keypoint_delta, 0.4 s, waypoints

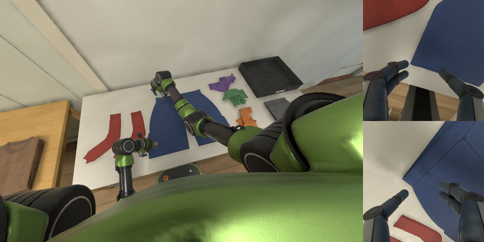R -166 753 579, 0 100 0, 86 0 -50, 59, tips 0 -39 145, 12 38 146, -12 38 146. L -192 754 167, 0 100 0, 87 0 50, 60, tips 0 39 146, 12 -37 146, -12 -37 146. Base. Camera 845, 0 90 44, 100 0 0

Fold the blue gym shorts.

R493574512491499494506499502t500500500i500500500m500500500 L509573515499500507499498490t500500499i500500500m500500500 B500500500
